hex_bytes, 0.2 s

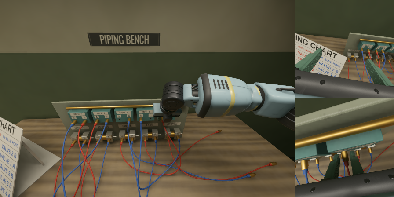R 75 334 383, -4 88 47, 100 1 5, 26. L -516 154 191, 9 55 83, 99 0 -11, 110. Base. Camera 1405, 0 49 87, 100 0 0

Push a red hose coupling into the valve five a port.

800800800800800800B1C800800800800800800000804801801
